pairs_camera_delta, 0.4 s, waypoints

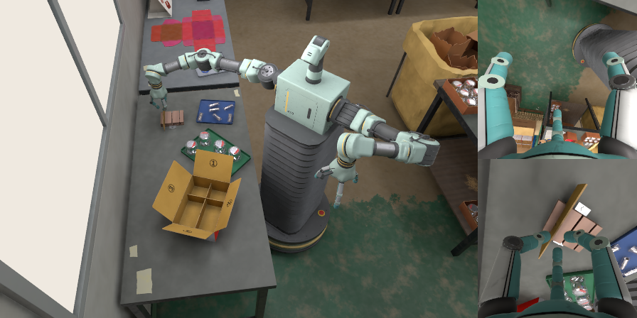R -443 -303 2042, 1 62 79, 99 -10 7, 26, tips 0 -21 146, 18 11 146, -18 11 146. L 364 103 1323, 1 62 78, -77 -49 40, 142, tips 0 82 147, 71 -41 147, -71 -41 147. Base. Camera 2345, -1 -62 -78

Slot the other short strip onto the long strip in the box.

R: position x=+2 y=+36 z=+42 grip=+1 thumb thumb_x=+0 thumb_y=+0 thumb_z=+0 index index_x=+0 index_y=+0 index_z=+0 middle middle_x=-1 middle_y=+0 middle_z=+1 | L: position x=+0 y=+0 z=+0 | base forward=+0 left=+0 turn_left=+0.0
